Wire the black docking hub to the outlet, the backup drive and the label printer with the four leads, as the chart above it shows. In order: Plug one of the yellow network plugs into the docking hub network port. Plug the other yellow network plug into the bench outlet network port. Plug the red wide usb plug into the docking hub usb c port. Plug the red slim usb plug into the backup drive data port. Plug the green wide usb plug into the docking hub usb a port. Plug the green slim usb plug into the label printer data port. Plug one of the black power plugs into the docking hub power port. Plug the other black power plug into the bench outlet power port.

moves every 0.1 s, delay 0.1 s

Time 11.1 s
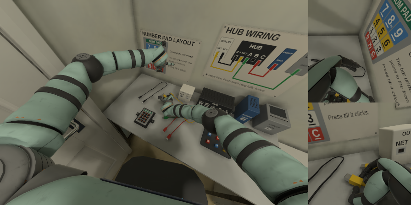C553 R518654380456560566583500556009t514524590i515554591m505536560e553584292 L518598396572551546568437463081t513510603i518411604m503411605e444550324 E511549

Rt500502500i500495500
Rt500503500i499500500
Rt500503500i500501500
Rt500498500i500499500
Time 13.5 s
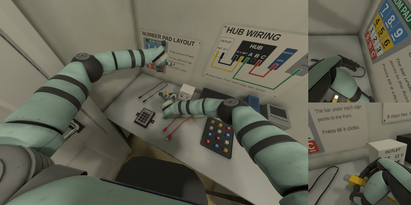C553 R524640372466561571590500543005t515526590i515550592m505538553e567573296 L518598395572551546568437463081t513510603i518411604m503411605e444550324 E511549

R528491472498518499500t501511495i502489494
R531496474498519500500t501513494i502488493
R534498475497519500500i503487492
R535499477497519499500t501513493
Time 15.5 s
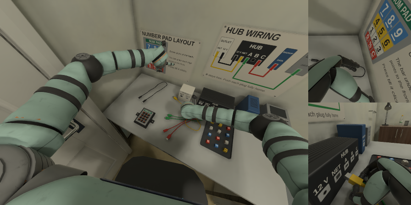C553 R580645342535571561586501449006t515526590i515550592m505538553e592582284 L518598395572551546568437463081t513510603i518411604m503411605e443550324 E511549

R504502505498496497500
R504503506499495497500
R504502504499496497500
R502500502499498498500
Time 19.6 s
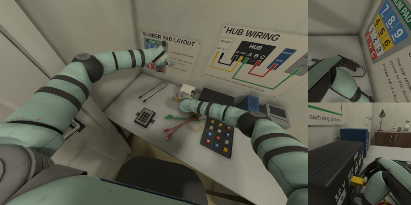C553 R585645350546570554580493441005t513527590i515551592m505538553e583583289 L518598396572551546568437463081t513510603i518411604m503411605e444550325 E511549

R503498501
R502499500500500500500
R502499499500498500500
R502499498500498500500
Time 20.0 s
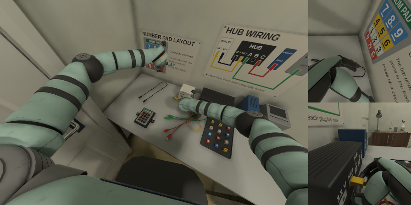C553 R585645349547570554580493440005t513527590i515551592m505538553e583583288 L518598396572551546568437463081t513510603i518411604m503411605e444550324 E511549

hold
hold
R500498499500500500500
hold
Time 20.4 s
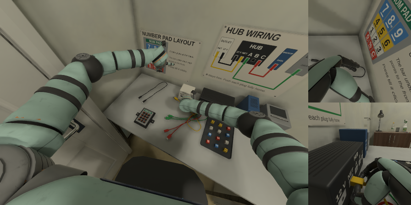C553 R585645349546570555581493441005t513527590i515551592m505538553e584583288 L518598396572551546568437463081t513510603i518411604m503411605e444550324 E511549

hold
hold
R500498499500500500500
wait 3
Rt504524484i505477482
Rt502512494i502488493
Rt500499500i500499500
Ri500501500
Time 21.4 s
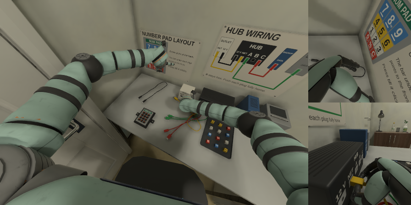C553 R584645349546570555581493441006t513526591i515551593m505538553e583583288 L518598396572551546568437463081t513510603i518411604m503411605e444550324 E511549

Rt500498500i500502500
Rt500498500i500502500
Rt500496500i500504500
Rt500492500i499508499m500499504
Rt501495500m500499506
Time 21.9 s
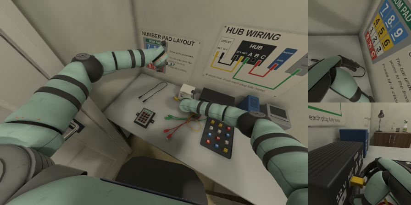C553 R584645349546570555581493441013t513521591i515556593m505537553e583583288 L518598395572551546568437463081t513510603i518411604m503411605e443550324 E511549

Ri499504499
Rm500500508
Rm500500508
Rm499501508
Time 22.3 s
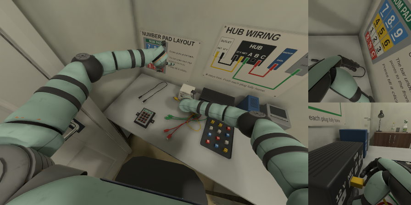C553 R584645349546570555581493441017t514519591i514560592m506536561e584583288 L518598396572551546568437463081t513510603i518411604m503411605e444550324 E511549

R498493496
R495485493
R492479492501499500500
R488476491501497500500m500500499
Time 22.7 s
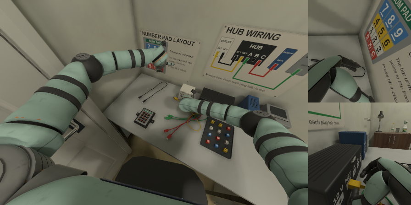C553 R582639346545570556581493442018t514519591i514560592m505537566e586580288 L518598395572551546568437463081t513510603i518411604m503411605e443550324 E511549

R485479494501492500500i500499500
R484484500501486500500m500500498
R485489503502484500500m500500498
R485492504502483500500
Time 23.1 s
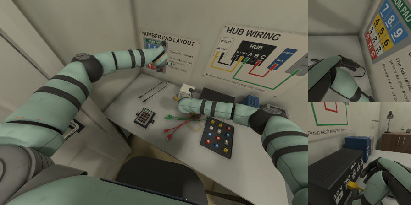C553 R575633347534568564591495458017t514519591i514560592m505537564e591577287 L518598396572551546568437463081t513510603i518411604m503411605e444550324 E511549

R485494504502483500500m500500498
R485495504502483500500
R485497504502483501500
R485500504502483501500
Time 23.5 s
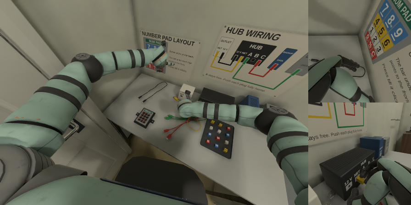C553 R568631349515567573598496483017t514519591i514560592m505537562e594575287 L518598395572551546568437463081t513510603i518411604m503411605e443550324 E511549

R485502504502483501500
R485504504502483501500
R485506504502483501500
R486508504502483502500
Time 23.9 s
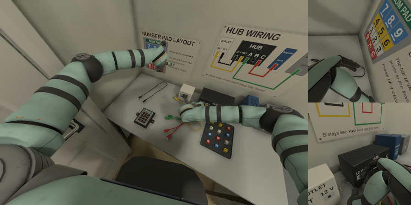C553 R560634352495564576600497509017t514519591i514560592m505537562e595573287 L518598396572551546568437463081t513510603i518411604m503411605e443550324 E511549

R486510504501483502500
R486511504501483502500
R488511504501485502500
R490511503501488501500
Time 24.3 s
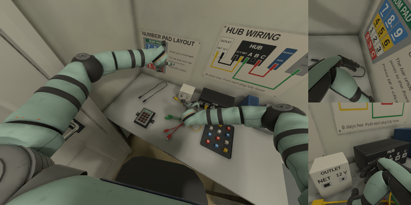C553 R554639354475563574594499533017t514519591i514560592m505537562e595571287 L518598396572551546568437463081t513510603i518411604m503411605e443550324 E511549

R491509502501490501500
R494507501501493501500
R497503500500496501500
hold
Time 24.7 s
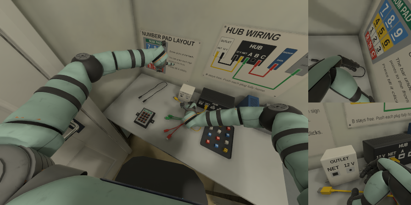C553 R551643355466562571590500543017t514519591i514560592m505537562e594572288 L518598395572551546568437463081t513510603i518411604m503411605e443550324 E511549

hold
R496504508500499500500t500501500i500499500
R493511517t500502500
R491515520500499500500t500508498i501493497m500500499
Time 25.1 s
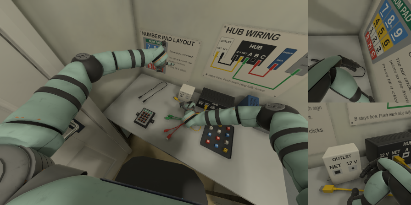C553 R549646359465562570590500544016t514519591i514559592m505537562e591573289 L518598396572551546568437463081t513510603i518411604m503411605e443550324 E511549

R491517519t500502500i500498500m501500500
R494515513500499500500t501503499i501496499
R497512505t501512495i502489495m500500498
R499506501t500499500i500499500m500500501
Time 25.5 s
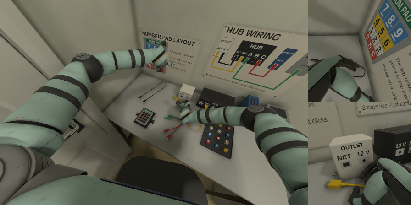C553 R546653365464562570589500546006t514526589i515552589m506537561e583578290 L518598395572551546568437463081t513510603i518411604m503411605e444550324 E511549

Rt500497501i499504502
Rt500494503
Ri499504502
R500499499
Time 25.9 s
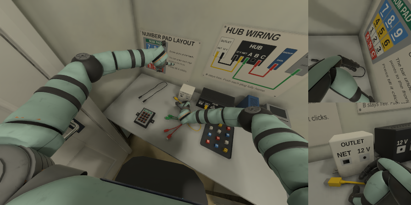C553 R546654365464562570589500546010t514523590i514555592m506537562e583578290 L518598396572551546568437463081t513510603i518411604m503411605e444550324 E511549

R500500499i500502501
Ri500502500m499500500
R500500499
hold
hold
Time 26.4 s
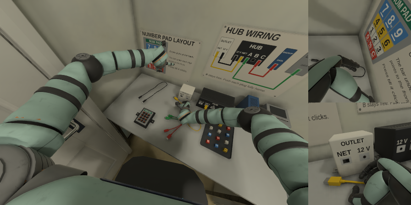C553 R546654365464562570589500546011t514523591i515556592m505537562e583579290 L518598396572551546568437463081t513510603i518411604m503411605e444550324 E511549

Rt500503500i500498500
Rt500505500i500495500m501500500
hold
Ri501495500
R500499499i501495500
Rt500501500i501495500
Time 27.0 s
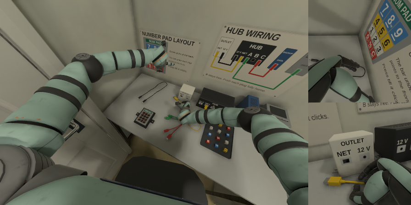C553 R546654365464562570589500546003t515528591i515551592m506537562e583579290 L518598396572551546568437463081t513510603i518411604m503411605e444550324 E511549

Rt500501500i500495500
Rt500503500i500495500
Rt500504500i500495499
Rt500504500i501495499
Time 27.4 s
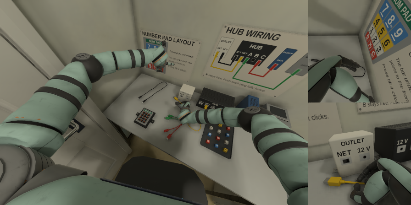C553 R546654365464562570589500546000t515530591i516545592m506537562e583579290 L518598396572551546568437463081t513510603i518411604m503411605e444550324 E511549

Rt500504500i501495499
Rt500505499i501495498
Rt500505499i500499499
Rt500503498i500497498
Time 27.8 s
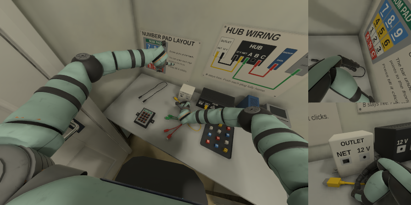C553 R547654365464562570589500546000t515532592i516543593m506537562e583579290 L518598396572551546568437463081t513510603i518411604m503411605e444550324 E511549

R499499499t501506496i501493495m500500498
R498497497501502500500t501510494i502489493m500500497
R495495495501504500500t502510494
R489495491500507500500t501509495i502491494m500500497
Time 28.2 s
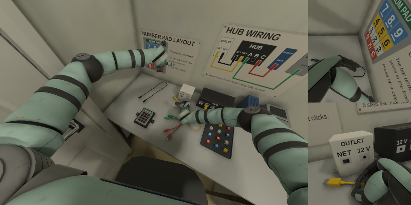C553 R546654365465562571590500544000t515532591i516543592m506537560e582579290 L518598395572551546568437463081t513510603i518411604m503411605e443550324 E511549

R484497486500510500500t501508496i501492495
R481498485500512500500t501508495m500500497
R481499485500512500500t501509495i502491494
R485500488500510500500t501510494i501490493m500500497
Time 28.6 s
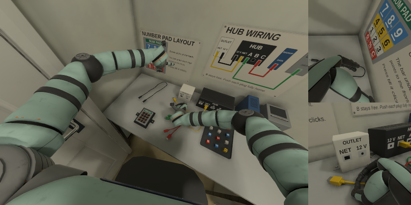C553 R539653360476562575595500530000t515532591i517543592m506537556e576585289 L518598395572551546568437463081t513510603i518411604m503411605e444550324 E511549

R490501492500507500500
R495500495m500500498
R499499497501501500500m500501498
R500499499
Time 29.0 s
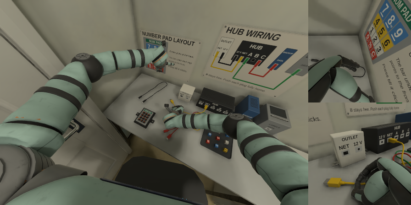C553 R536654357483562577598500521000t515532591i516543592m506537554e573588288 L518598396572551546568437463081t513510603i518411604m503411605e444550324 E511549

hold
hold
hold
Rt500503496i500498496m500499503
Rt500493499i499510499m500500505
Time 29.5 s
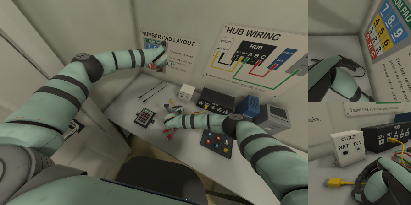C553 R536654357483562577598500521000t515532591i516543592m506537553e573588288 L518598396572551546568437463081t513510603i518411604m503411605e444550324 E511549

Rt499487500i498516499m500498507
Rt499486502i498516501m500500504
Rt500492501i499509500m499500507
Rt500497499m499501506
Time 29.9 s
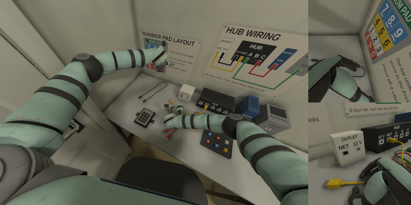C553 R536654357483562577598500521016t514519591i514560591m505536560e573588288 L518598396572551546568437463081t513510603i518411604m503411605e444550324 E511549

Rm499501506
Rm500501503
Ri500499500
R500496498
